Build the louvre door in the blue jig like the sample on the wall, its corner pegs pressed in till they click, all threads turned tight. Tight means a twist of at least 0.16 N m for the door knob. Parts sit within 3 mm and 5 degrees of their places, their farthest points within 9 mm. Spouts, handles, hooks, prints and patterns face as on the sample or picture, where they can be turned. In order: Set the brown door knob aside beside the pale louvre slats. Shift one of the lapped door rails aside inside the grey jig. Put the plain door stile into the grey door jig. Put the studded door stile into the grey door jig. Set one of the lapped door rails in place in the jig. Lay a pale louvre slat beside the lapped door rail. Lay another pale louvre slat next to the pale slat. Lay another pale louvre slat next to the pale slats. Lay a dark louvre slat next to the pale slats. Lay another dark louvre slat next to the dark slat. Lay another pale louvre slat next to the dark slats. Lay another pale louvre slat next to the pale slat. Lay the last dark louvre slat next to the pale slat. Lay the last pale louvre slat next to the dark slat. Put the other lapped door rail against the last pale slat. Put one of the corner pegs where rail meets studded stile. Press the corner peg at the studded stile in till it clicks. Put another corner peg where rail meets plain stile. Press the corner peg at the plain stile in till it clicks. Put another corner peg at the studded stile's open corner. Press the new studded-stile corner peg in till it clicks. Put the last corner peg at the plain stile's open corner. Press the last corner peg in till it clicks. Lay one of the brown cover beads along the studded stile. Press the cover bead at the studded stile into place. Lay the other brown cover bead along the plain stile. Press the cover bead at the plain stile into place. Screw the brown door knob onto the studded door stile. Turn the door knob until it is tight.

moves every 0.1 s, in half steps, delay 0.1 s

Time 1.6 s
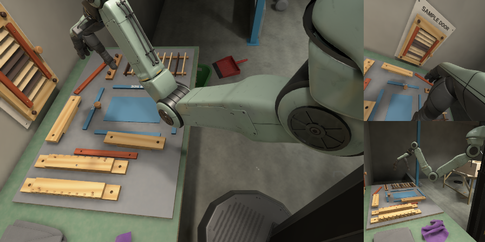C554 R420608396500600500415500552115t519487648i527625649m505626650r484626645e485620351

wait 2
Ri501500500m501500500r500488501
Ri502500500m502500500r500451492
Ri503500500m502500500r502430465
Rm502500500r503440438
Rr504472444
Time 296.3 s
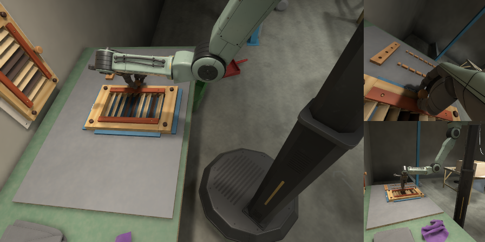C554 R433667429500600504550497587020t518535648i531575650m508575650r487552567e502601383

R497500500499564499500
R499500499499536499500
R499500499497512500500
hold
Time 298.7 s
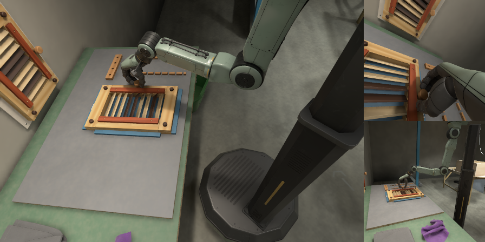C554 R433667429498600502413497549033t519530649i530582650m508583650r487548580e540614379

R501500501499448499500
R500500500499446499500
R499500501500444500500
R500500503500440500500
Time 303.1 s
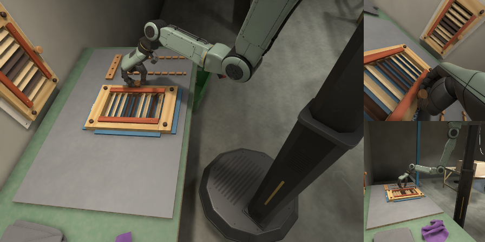C554 R433667429497600499400497508020t518536648i531575650m508575649r487549570e536613384

R500502497503554500500
R500500497503552500500r500501498
R499500499500554500500
R499502499500554500500
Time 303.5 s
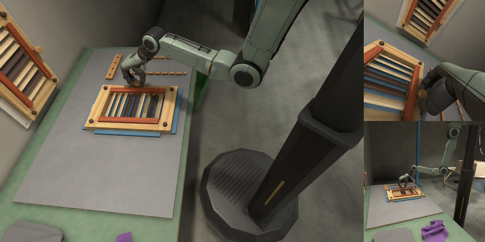C554 R433667429497600501412497548020t518535648i531575650m508575649r487551568e540614380

R500500497501554499500
R499500499501554499500
R499502499501556499500
R497500497501558499500
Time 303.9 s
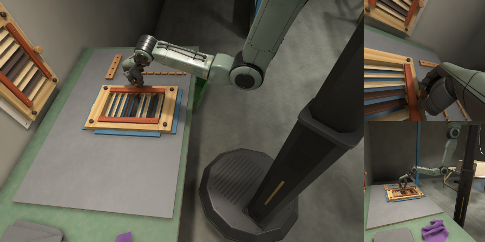C554 R433667429498600502439497579020t518536648i531575650m508574649r487551567e537614378

R497502497501562499500
R497502500500566500500
R497500500499572499500
R496502498500578497500
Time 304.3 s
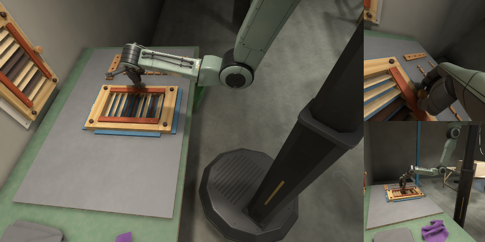C554 R433667429499600502484498599020t518536648i531575650m508574649r487551567e527611379

R496502498500582497500
R497500500500584497500
R496502501500586497500
R496502501500582497500t505516496m500495498r500501500
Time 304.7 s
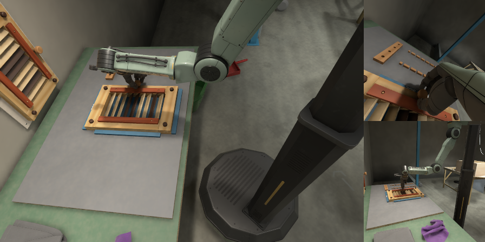C554 R433667429501600503546497589020t518536648i531575650m507574649r487551567e506603382

R497500500499578499500
R497500500499560499500
R499500501500528497500
hold
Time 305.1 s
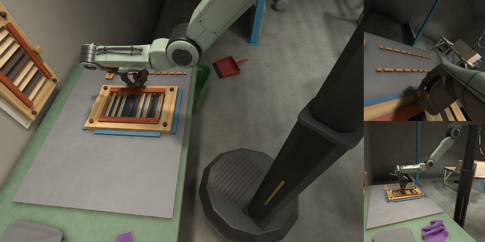C554 R433667429503600502578497563020t518536648i531575650m507575649r487552567e492593386

R500500500500500500500
hold
R499500501i498490497
hold
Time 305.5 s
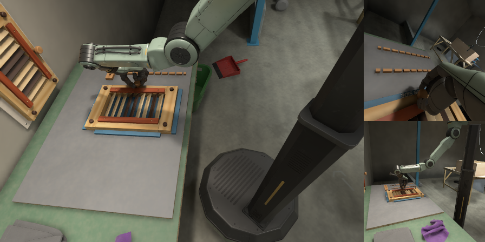C554 R433667429502600502578497563020t519536648i531575650m508575649r487552567e492593386

Rt503512497i498492498m500496499
R499500501500496500500t501504499i499497499m500499499
R499500501500490500500t500499500i501500500m500501500
R500500500500476500500i500501500
R500500500500460500500t500499500i500501500m500501500
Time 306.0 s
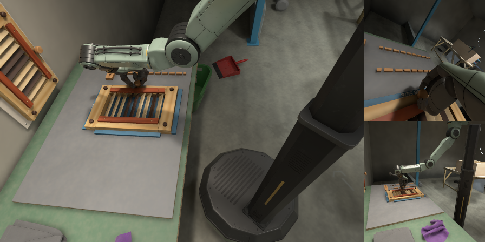C554 R432667429502600502574497567023t519534648i531576650m507576649r487552567e495596385

R500502500500440500500m500501500
R501502499500426500500t500497500i500503500m500503500
R501500499500418500500t500496500i500504500m500504500
R501500499500414503500t500496500
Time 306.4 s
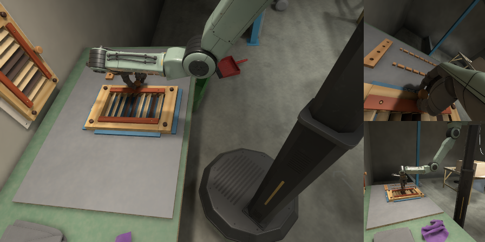C554 R432667429502600502535497594027t519532648i531579650m507578650r487552567e512606380

R503502500500418503500t500499500i500503500m500503500r500498505
R503502500501422501500r500499506
R503500500501426501500t501500500m501501500r500499506
R503500500500430503500r500499507
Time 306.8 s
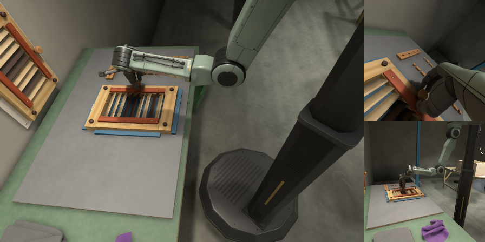C554 R433667429500600503474497596033t519530648i531582650m507582650r487550572e530612378

R501502501499436501500
R501502501499442501500r500499505
R501502501499444501500
R500502500499446501500
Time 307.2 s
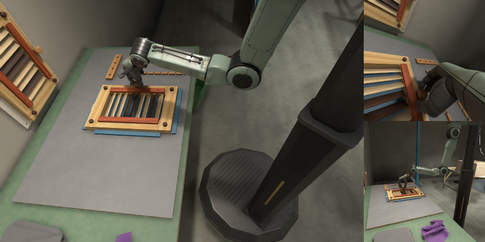C554 R433667429499600502432498573033t520530648i531582650m508582650r487549579e539614378

R500500500499448501500
R501500501501448501500
R501500501501448501500
R501502501499448501500
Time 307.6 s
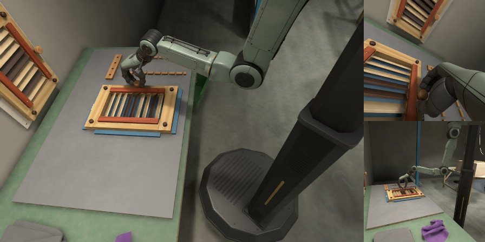C554 R433667429497600502409497541033t520530648i531582650m508582650r487549580e540614380

R500500503497446500500
R500500503499444499500
R500500503500442500500
R501500501500436500500
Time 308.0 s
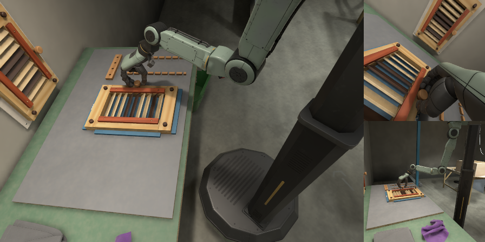C554 R433667429497600500400497500033t520530648i531582650m508582650r487549580e535613386

R500500500499432499500
R499500501499428499500
R500500503499422499500
R500500503499418499500
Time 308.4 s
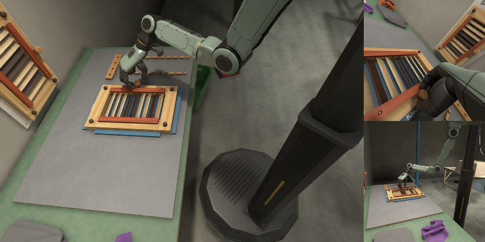C554 R433667429497600499414497449033t520530648i531582650m508582650r487549580e523607398

R499500501499416499500
R500500500500418497500
R500498500500424497500
R500498500500432497500
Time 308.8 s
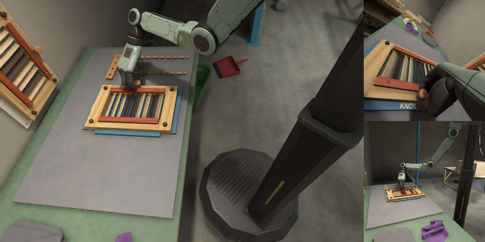C554 R433667429498600497460497409033t520530648i531582650m508582650r487549580e506595410

R499498499500440497500
R499500499500446500500
R500500500500462500500
R500498500500482497500
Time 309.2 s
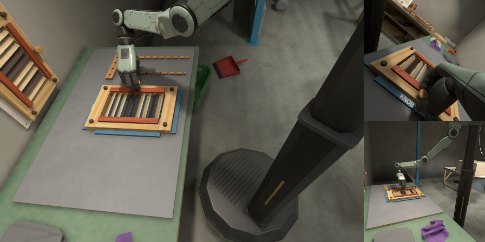C554 R432667429499600497502497400033t520530648i531582650m508582650r487549580e493584415

hold
hold
R500500500500502500500i500498500
R500500500500504500500t500503500i500495500m500496500
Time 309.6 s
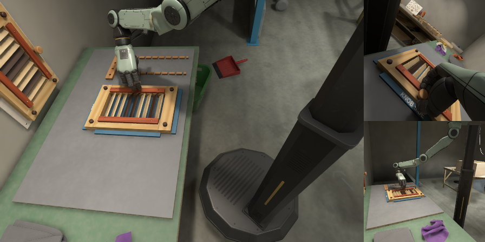C554 R433667429501600497507497400033t520530648i531582650m508582650r487549580e492582415

R501500501500504500500t500504500i500494500m500495500
R501500501500508500500i500494500m500495500
R501500499500514500500t500504500i500494499m500495500
R501500499500528500500t500503500i500499499m499500500
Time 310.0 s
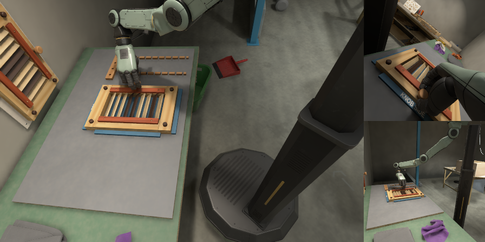C554 R433667429501600497501497400025t520534648i531577651m508578650r487549580e494585415

R501500501501542501500t500501500i499498500m500499500
R501500501501556501500t501505499i499496499m500498499r500500498
R501502499500566500500t502509498i499493499m500495498r500500496
R500502500500572500500t502510498i499493498m500494498
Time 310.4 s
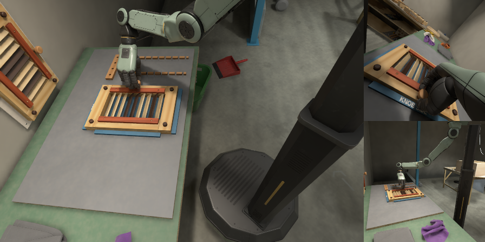C554 R433667429500600497467497406023t519535648i531576650m508577650r487549579e507597409

R500502500501578501500t502511497i499493498m500493497r500500496
R500502500500582503500m500493498r500500497
R501502499500584503500r500500497
R501500499501580501500m499494498r500501497
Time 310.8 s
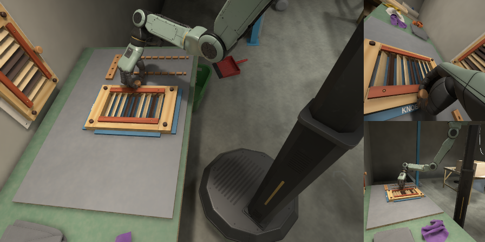C554 R433667429498600498419497441021t520535648i532575650m508576650r487549574e524608397

R500500500500574500500
R500502500500568500500i498493498r500501497
R500500500503564500500
R500500500503560500500r500501497
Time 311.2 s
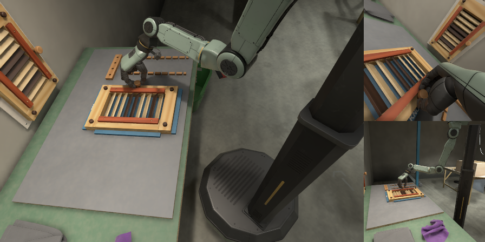C554 R433667429498600499400498492021t520535648i531575650m508576650r487550570e535613386

R500500500501558501500
R500500500501556501500
R500500500500554500500r500501499
R500500500500552500500
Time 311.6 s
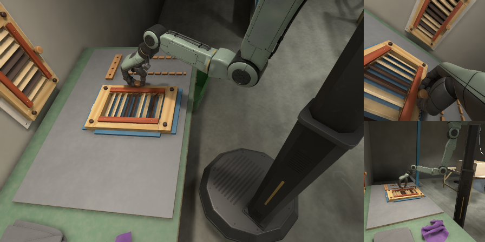C554 R433667429497600501406497535021t520535648i531575650m508575650r487551568e540614380

R500500500500552500500
R500500497501552499500
R499500499501554499500
R500500500500556500500
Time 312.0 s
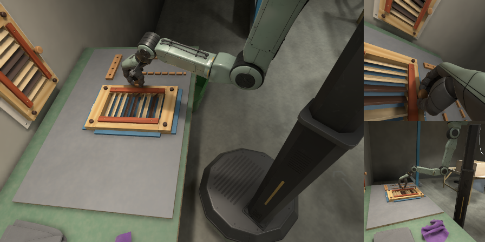C554 R433667429498600502427497569021t519535648i531575650m508575650r487552568e538614378

R500500500500558500500
R500500500500562500500
R499500499500568500500
R499500499500572497500
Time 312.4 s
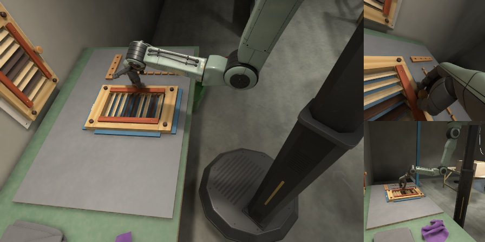C554 R433667429498600503466497594021t519535648i531574650m508575650r487552568e530612378

R500500500500576497500t502509498i499494498m500496498
R500500500500572500500t504510498m500495498
R500500500500544500500t505511498m500494498
Rt505511498
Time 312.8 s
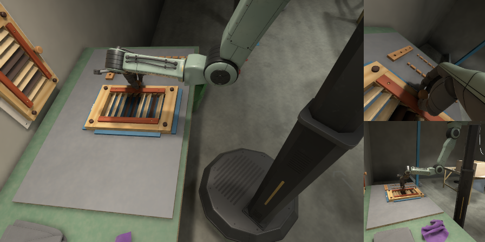C554 R432667429500600503517497598021t517535648i531573650m508577650r487552568e515608380

Rt505509498i499496499
Rt506511498i499495499
R501500499500502500500t506515496i498493498m500491497
R501500499500504500500t507524492i497487496m500487495r500500501
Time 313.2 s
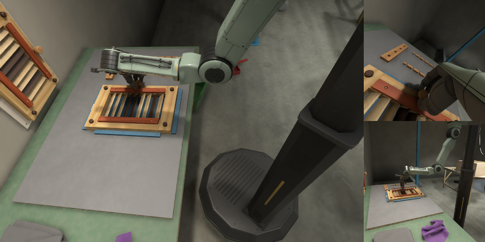C554 R433667429500600503520497598020t517535648i532574650m508576650r487552568e515607380

R500502500499510499500t507530489i497484494m499484493
R500500500499522499500
R500500500500534500500t508529489r500500499
R500500500500544500500t509529489
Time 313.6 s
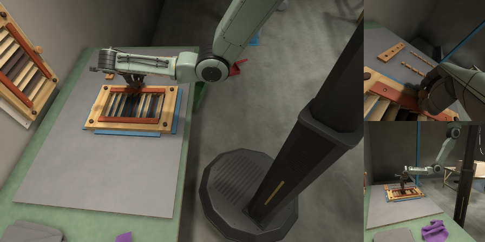C554 R432667429501600503531497595019t516537648i532573650m508576650r487552568e509605381

R501500499500550500500
R501500499500550500500
R501500499499550499500
R501500499499546499500t513529489i496486495m499483492
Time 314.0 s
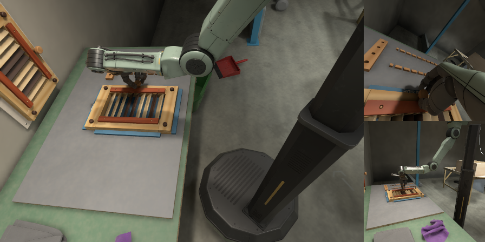C554 R432667429502600503563497578018t514537647i532572649m508577650r487552567e497598384

R503500500499538499500
R504500499497522500500
Rt516528489m500482492
R504500496500502500500
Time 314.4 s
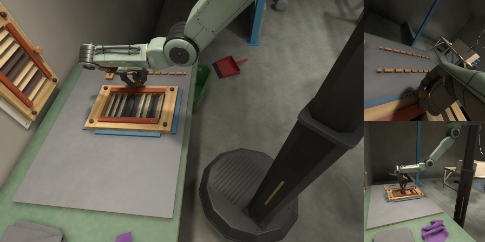C554 R432667429503600502578497563017t513538647i532571649m507577650r487552567e492593386

R503500497t518529489
R503500497
Rt513521494i497490497m499487495
Rt504506499i499497499m500496499
Rt499500500i500501500m500501500
Rt500499500
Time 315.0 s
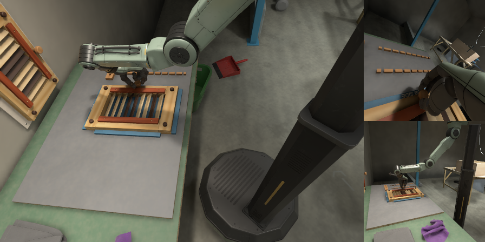C554 R432667429503600503578496563019t513536648i532572650m508577650r487552567e492593386

Rm500501500
Rt500500499i499500500m500501500
Rt500498500i499502500m500503500
Rt502493500i500509500m500506500r500498504
Rt505489501i500514499m500509500r500497507
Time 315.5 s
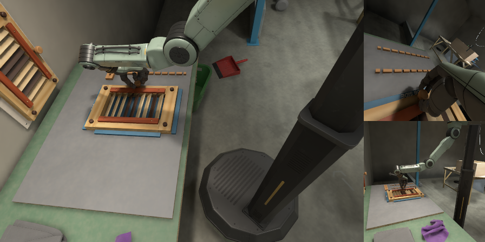C554 R433667429503600502578496562025t513534647i532576650m508580650r487552567e492593386

Rt505492501i499512500m500506500r500497508
Rt504497501i498505500m500502500r500499507
Rr500500505
R500498500500498500500r500500504
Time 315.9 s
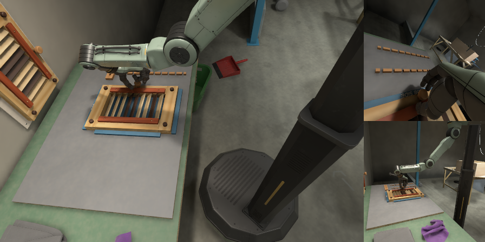C554 R433667429503600502578496562043t518525649i531588650m508587650r487548577e492593386

R500492500500486500500i500499500
R500486500500472500500
R500480500499458501500
R501474499500448500500
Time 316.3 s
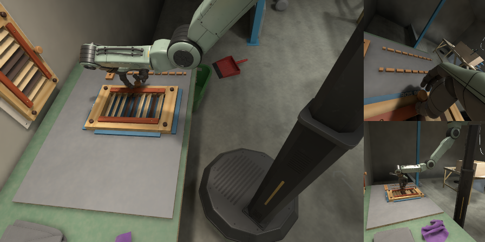C554 R432665429502600502568497573042t519526649i531587650m508586650r487548580e498598384

R504470499500444500500
R507468496500444500500
R516462488501446501500
R524454481501448501500
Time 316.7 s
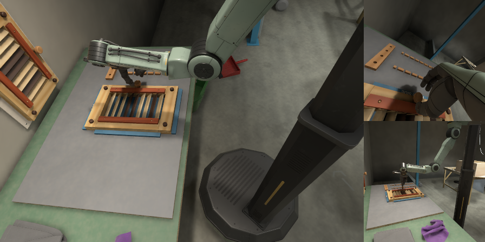C554 R433658428501600502532497595042t519526649i531587650m508586650r487548580e514607380

R525450477500446500500
R528446475500444500500
R530446476500444500500
R529448479500446500500
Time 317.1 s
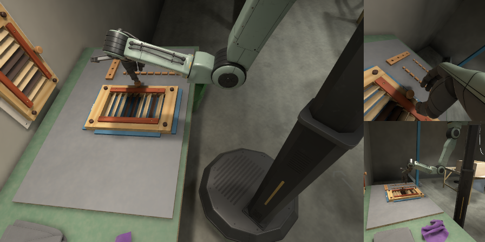C554 R439646423500600503491497600042t519526649i531587650m508586650r487548580e530613377

R524458481500456500500
R516468485500468500500
R509482492500482500500
hold
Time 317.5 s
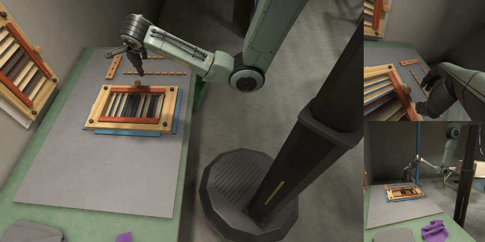C554 R444637419499600503461496592042t519526649i531587650m508586650r487548580e538614375

hold
R499502501500500500500
hold
hold
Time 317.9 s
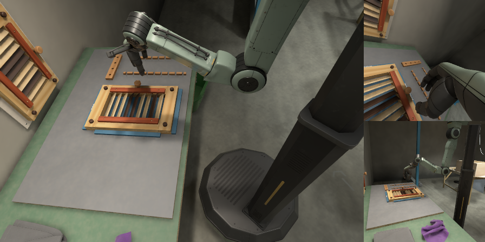C554 R444637419499600504460496592042t519526649i531587650m508586650r487548580e539614375

hold
hold
hold
hold
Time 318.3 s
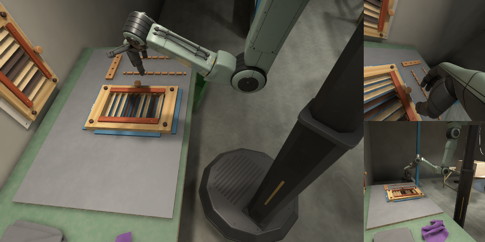C554 R444637419499600503460496592042t519526649i531587650m508586650r487548580e539614375

hold
hold
hold
hold
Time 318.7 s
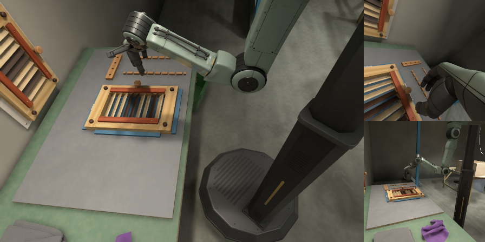C554 R444637419499600503460496592042t519526649i531587650m508586650r487548580e539614375

done
